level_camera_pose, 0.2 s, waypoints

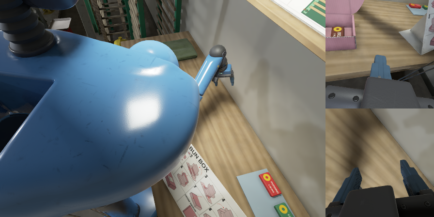R 343 719 707, 39 92 2, 87 -37 -31, 78. L -233 807 544, 91 41 -4, -4 0 -100, 0. Base. Camera 970, -1 81 59, 100 1 0
R586680427539592502587463469078 L442702386591541496496500400000 B500500500

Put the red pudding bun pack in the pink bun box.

R603693405521597491597478492078
